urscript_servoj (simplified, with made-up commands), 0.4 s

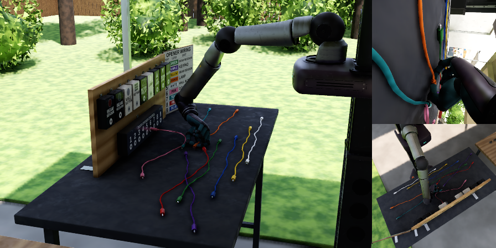R joints 10 99 -16 43 -132 -97 -47, 511 2 5, 11 77 -63, -99 14 0, 0, tips 18 35 105, 22 58 107, 7 44 71, -9 40 63, -21 39 57. Torso joints 902. Base. Camera 82 1642 645, 26 -92 -31, -96 -27 0
servoj([0.1818, 1.7256, -0.2741, 0.7526, -2.3069, -1.6912, -0.8192])
rq_move(254)
set_thumb([0.018, 0.035, 0.105])
set_index([0.022, 0.058, 0.107])
set_middle([0.007, 0.044, 0.071])
set_ring([-0.009, 0.040, 0.063])
set_little([-0.021, 0.039, 0.057])
set_torso([0.902])
set_base([0.000, 0.000, 0.0000])

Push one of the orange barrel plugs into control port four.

servoj([0.1838, 1.7327, -0.2748, 0.7455, -2.3087, -1.6866, -0.8214])
rq_move(255)
set_thumb([0.019, 0.051, 0.097])
set_index([0.022, 0.041, 0.097])
set_middle([0.007, 0.044, 0.067])
set_ring([-0.009, 0.040, 0.059])
set_little([-0.020, 0.040, 0.054])
set_base([0.000, 0.000, -0.0002])
